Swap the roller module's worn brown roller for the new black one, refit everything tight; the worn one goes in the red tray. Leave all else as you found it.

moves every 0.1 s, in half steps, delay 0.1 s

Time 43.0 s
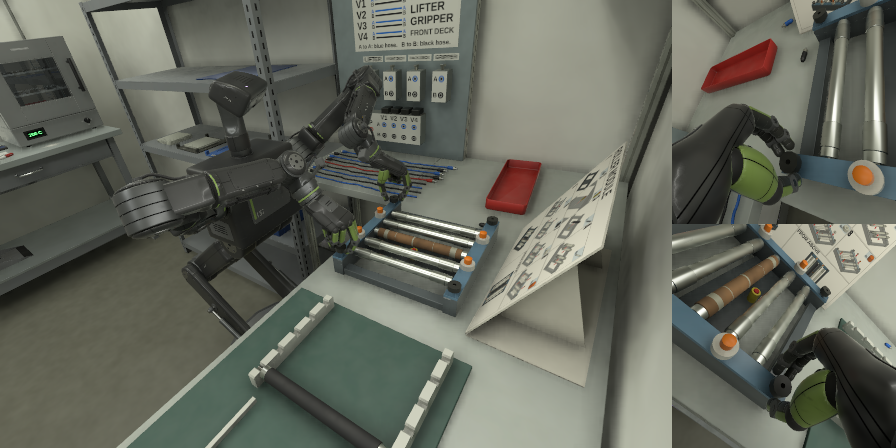C532 R488618422499600501583501444029t514523624i524567626m506567625r490543557l478541552e412561380 L527618477499600500400499507030t514476625i524431625m506432626r490458557l478459551e516551550

R499496497496612498500m500502500r500498506l501498505 L497500501498582499500m500499500r500502507l501502505
R499496497496612500500t500502500r500500504l501498504e578468575 L497500501498584499500r500500504l500500504
R499496497497612501500i500499500r500500503l500500503e567466583 L499500502500584500500r500500504l500500503
R496496498497612501500r500500502l500500502e558472578 L497498501499584502500l500500502
R496496498497610501500m501500500r500500502l500500502 L498498499499582502500
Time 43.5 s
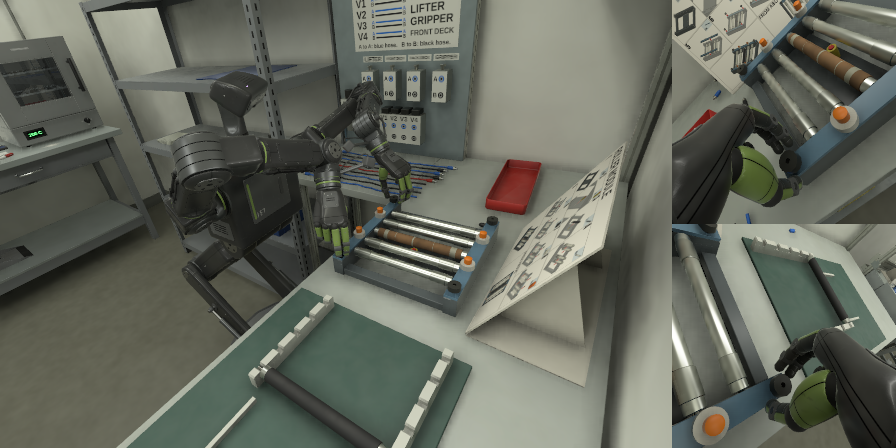C532 R489618422500600501494501400034t515522624i523571626m506571625r490540563l478540558e432549399 L528618477500600501434500575034t514478625i524429625m506429626r490459564l478460557e518565571

R497498496498610499500r500500502e548510541 L498498499500582500500r500501502l501500501
R497500496498608499500r500500502 L498500499500584500500l501500501
R496498498498608499500 L498498499498584499500
R498498499500608500500 L498498499498584499500l500501501e517516482
R498498499500608500500 L497498501500584500500
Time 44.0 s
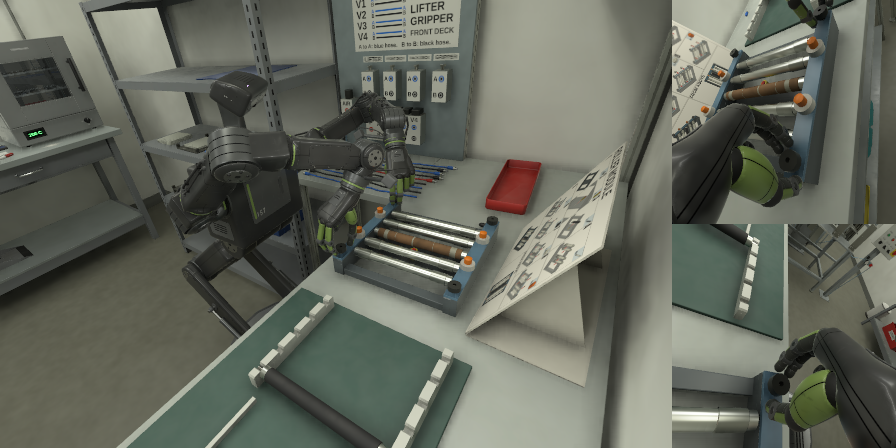C532 R489618422500600500411500454033t515523624i523571626m507571625r490540566l478539559e443551409 L528618477500600500506500600034t514478625i524429625m506429626r490460566l479461559e520576575

R496498500500608500500 L496498500500584500500
R496498500500608500500 L496498498500584500500
R496500498501608498500e474524446 L496498498500584500500e526500437
R496500498499608497500 L498498499500584500500
R495498497500608500500 L498498499500582500500
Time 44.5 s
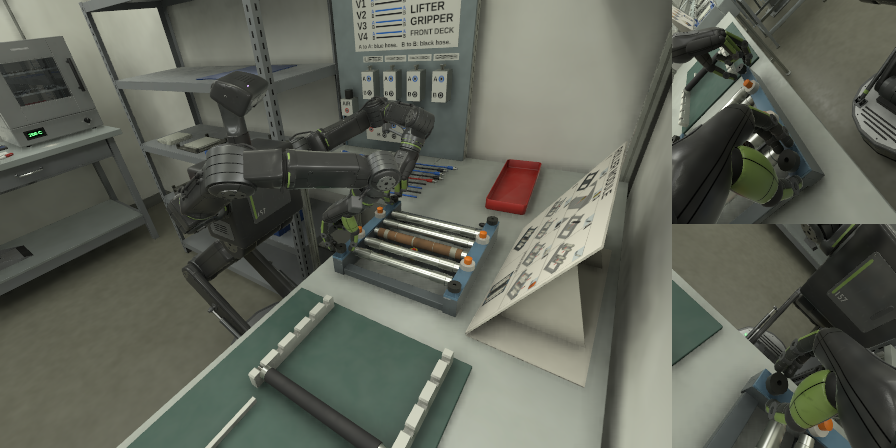C532 R489618422500600500414500552033t515523624i523571626m507571625r490540566l478539559e442557402 L528618477500600500575500566034t514478625i524429625m506429626r490460566l479461559e526578563

R496496500500608500500e433500442 L497498501500582500500e519496426
R496498503499608497500e419502439 L497498501500584500500
R496498500499608497500e411498446 L496498500501584498500
R496498500499608497500e406494455 L496498500501584498500
R496498500499608497500e406492464 L498498499501582498500
